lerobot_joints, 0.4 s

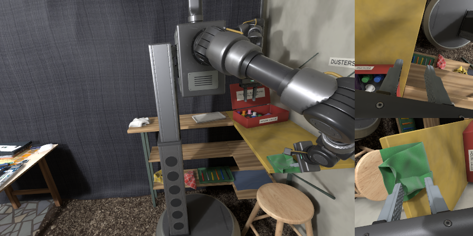R joints 55 58 -101 98 -22 19 -55, 406 -241 63, 2 77 -64, 2 64 77, 35. L joints 103 10 -109 134 -69 -2 120, 349 98 246, 0 0 -100, -100 3 0, 36. Torso joints 837. Base. Camera -72 -891 548, 0 93 -36, 100 -4 -8
{"right_j1.pos": 55.3, "right_j2.pos": 58.2, "right_j3.pos": -101.4, "right_j4.pos": 98.2, "right_j5.pos": -22.3, "right_j6.pos": 18.9, "right_j7.pos": -55.4, "right_grip.pos": 32, "left_j1.pos": 102.8, "left_j2.pos": 9.8, "left_j3.pos": -109.1, "left_j4.pos": 133.9, "left_j5.pos": -69.2, "left_j6.pos": -2.5, "left_j7.pos": 119.6, "left_grip.pos": 33, "t1.pos": 836.8, "forward.pos": 0.0, "left.pos": 0.0, "turn_left.pos": 0.0}

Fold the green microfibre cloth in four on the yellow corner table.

{"right_j1.pos": 55.2, "right_j2.pos": 58.9, "right_j3.pos": -100.8, "right_j4.pos": 100.9, "right_j5.pos": -22.4, "right_j6.pos": 14.3, "right_j7.pos": -52.1, "right_grip.pos": 32, "left_j1.pos": 102.8, "left_j2.pos": 9.8, "left_j3.pos": -109.1, "left_j4.pos": 134.0, "left_j5.pos": -69.2, "left_j6.pos": -2.5, "left_j7.pos": 119.7, "left_grip.pos": 33, "t1.pos": 836.8, "forward.pos": -0.1, "left.pos": 0.0, "turn_left.pos": 0.0}
